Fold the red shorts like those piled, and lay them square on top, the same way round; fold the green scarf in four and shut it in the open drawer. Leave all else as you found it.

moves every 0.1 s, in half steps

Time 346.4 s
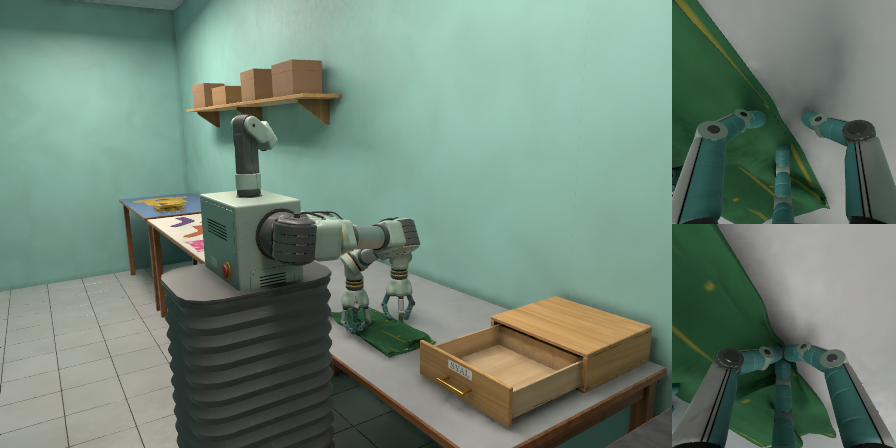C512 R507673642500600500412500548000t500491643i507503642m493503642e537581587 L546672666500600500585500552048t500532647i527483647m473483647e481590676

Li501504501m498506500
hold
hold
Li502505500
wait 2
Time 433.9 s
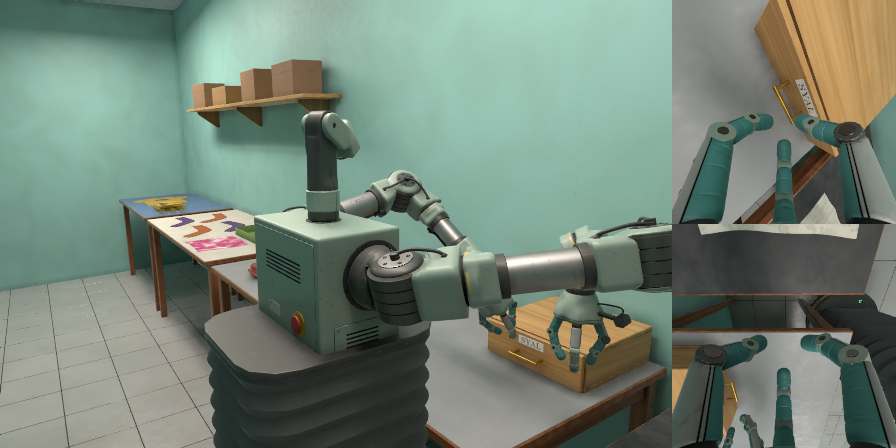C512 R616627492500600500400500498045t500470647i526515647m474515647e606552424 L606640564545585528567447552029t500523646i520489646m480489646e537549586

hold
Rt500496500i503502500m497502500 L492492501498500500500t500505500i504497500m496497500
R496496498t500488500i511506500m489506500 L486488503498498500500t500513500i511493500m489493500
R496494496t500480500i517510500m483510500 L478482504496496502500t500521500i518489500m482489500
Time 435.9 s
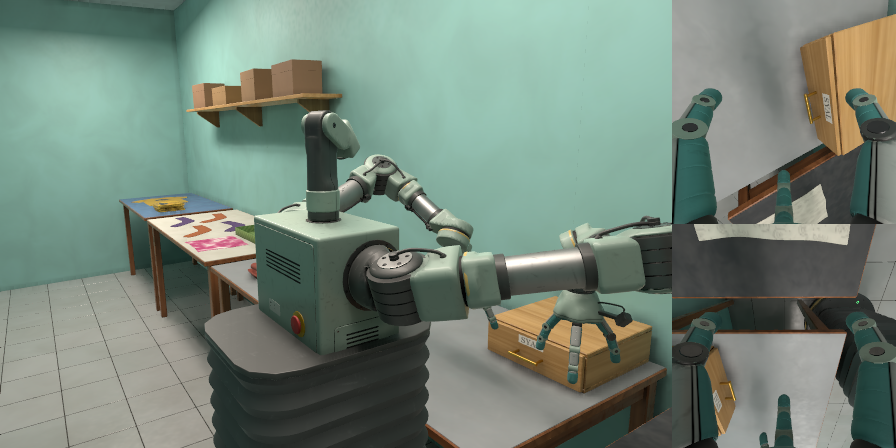C512 R615625489500600500400500498142t500418646i571541646m429541646e605552420 L586628569531593519564465568142t500582646i571459646m429459646e522538599

R494494494 L467486513492492507500
R494494494 L465486513492492507500
R493494492 L465488513494492506500
R493494492 L465488515494490504500
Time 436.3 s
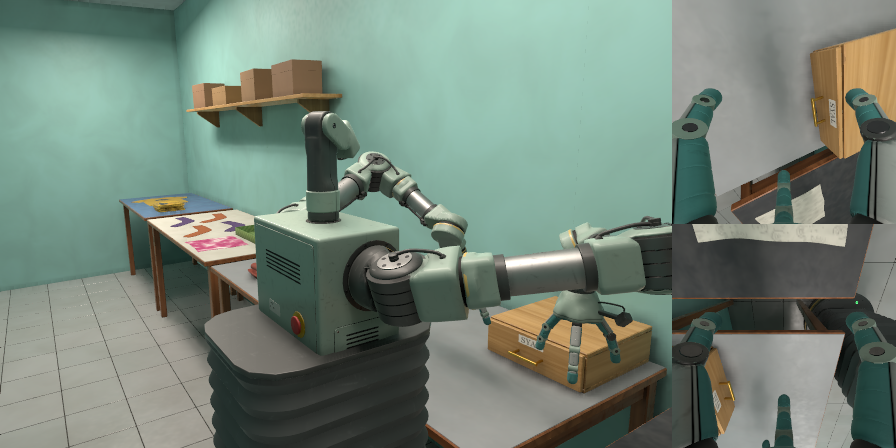C512 R614624488500600500400500498142t500418646i571541646m429541646e605552419 L581627571527595516563470572142t500582646i571459646m429459646e518536601

R493494492 L465488515494490504500
R494494494 L465488517494490504500
R494492494 L465488515494490506500
R496492494 L465490517494492506500
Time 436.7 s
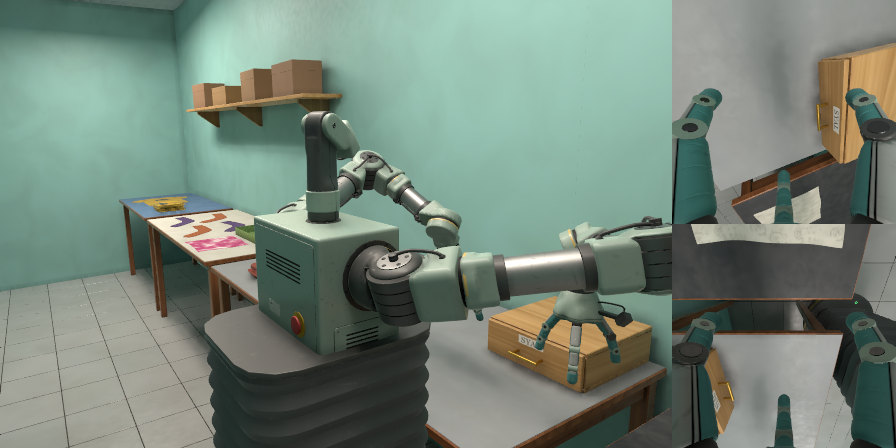C512 R613624487500600500400500498142t500418646i571541646m429541646e605551418 L576625573524596515559473576142t500582646i571459646m429459646e514535604

R495492492 L465490515492492507500
R495494492 L463490517492492505500
R493494492 L463490517494490504500
R493494492 L463490519494490504500
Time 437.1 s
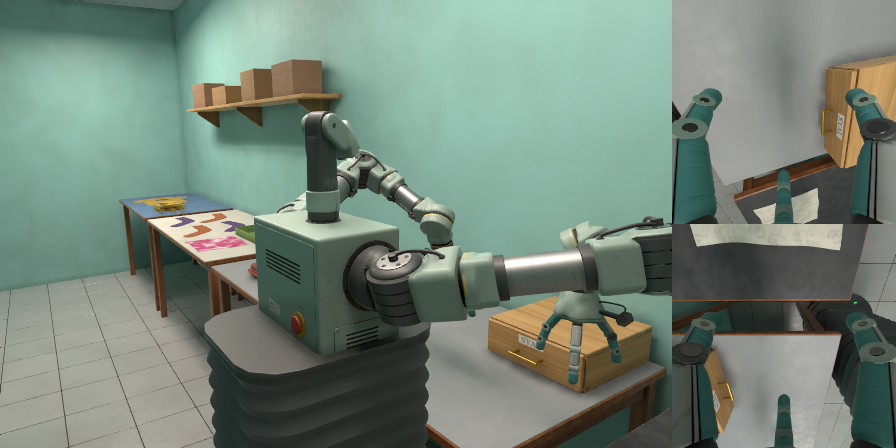C512 R613623486500600500400500498142t500418646i571541646m429541646e604551417 L571624576521597513556478579142t500582646i571459646m429459646e510535607

R493492492 L463492519494490506500
R493492492 L465492519494490506500
R493494492 L465494519494490506500
R493494492 L465494519494490504500
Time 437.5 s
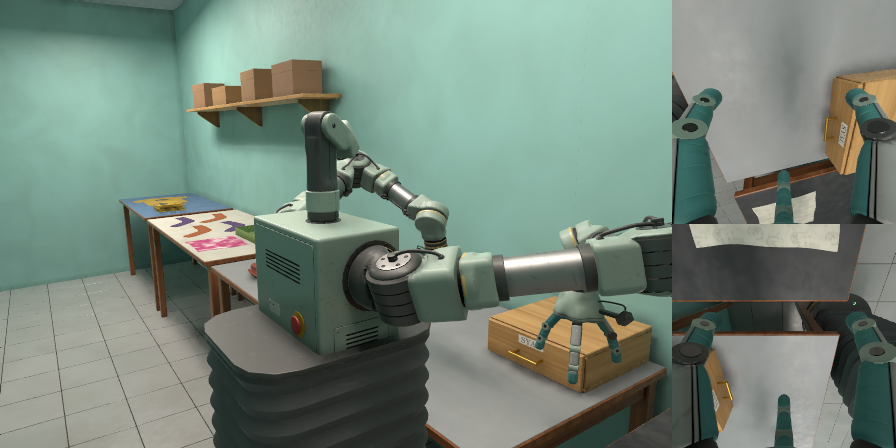C512 R612622484501600500400501498142t500418646i571541646m429541646e604551416 L565623578517598511553482583142t500582646i571459646m429459646e505535610

R495494492 L463494521494490504500
R495494492 L463494521494492504500
R495494490 L463496521494492506500
R493494492 L469496518494492504500
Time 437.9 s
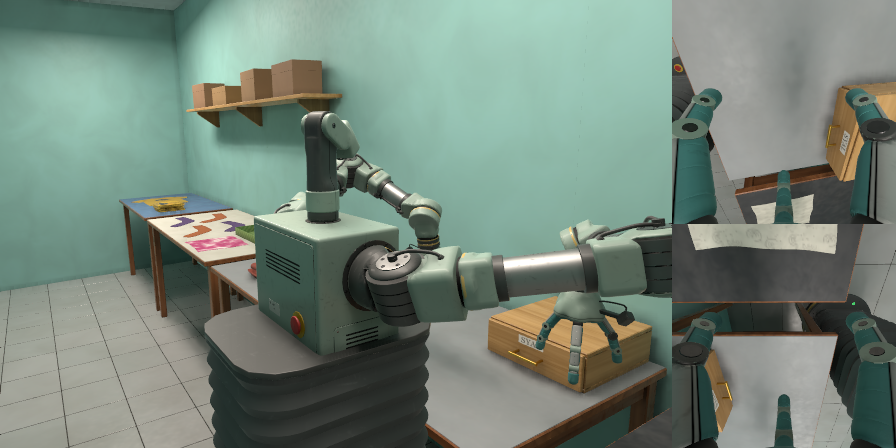C512 R612622483500600500400500498142t500418646i571541646m429541646e603551414 L560623582514599508549486586142t500582646i571459646m429459646e500535613

R496494494 L475496516494494504500
R496494496
hold
hold
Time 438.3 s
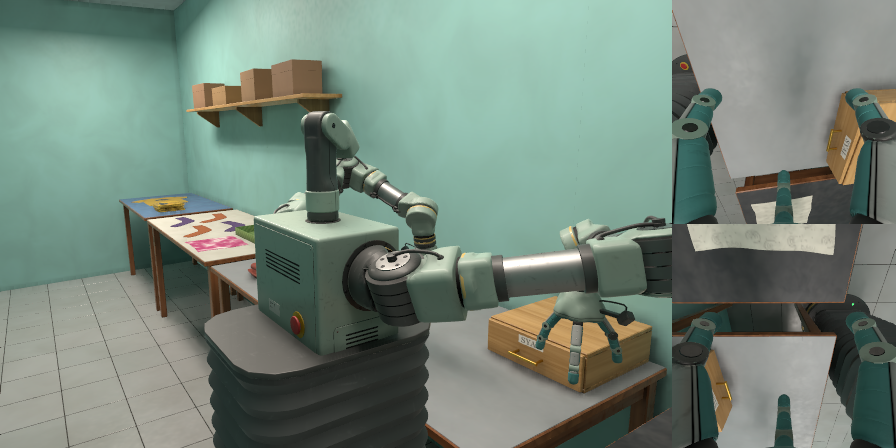C512 R612621483500600500400500498142t500418646i571541646m429541646e603551414 L558623583512599507548488587142t500582646i571459646m429459646e497536614

hold
hold
hold
hold
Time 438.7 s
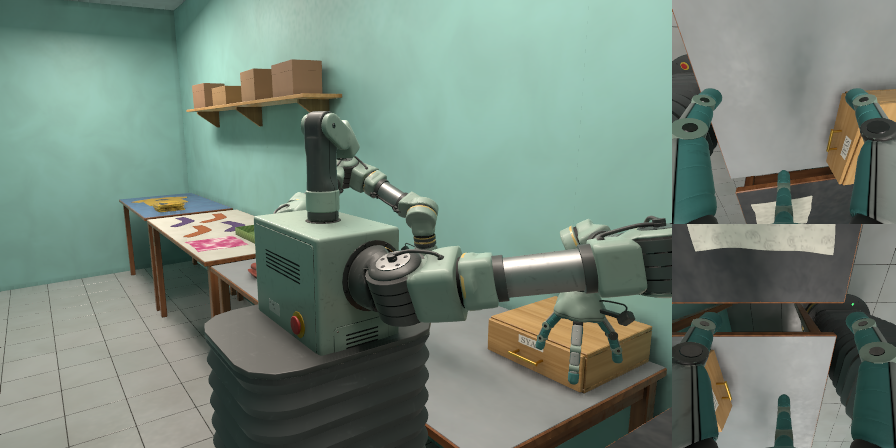C512 R612621483500600500400500498142t500418646i571541646m429541646e603551413 L558623583512599507548489587142t500582646i571459646m429459646e497536614

hold
hold
hold
hold
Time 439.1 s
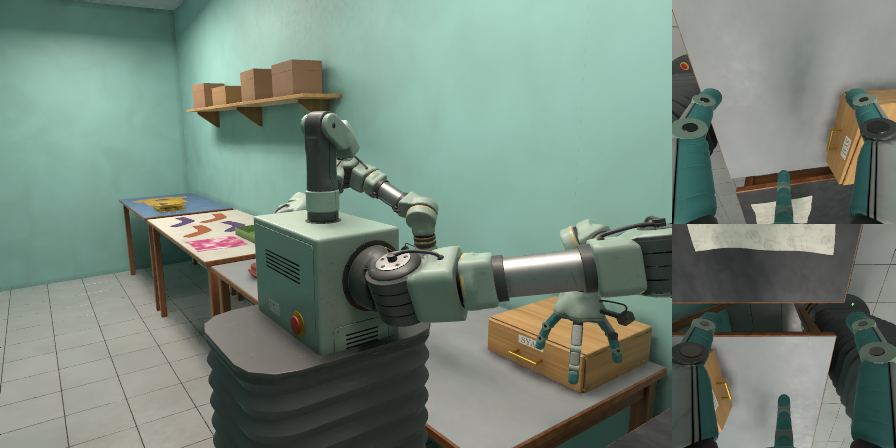C512 R612621483500600500400500498142t500418646i571541646m429541646e603551413 L558623583512599507548488587142t500582646i571459646m429459646e497536614

done
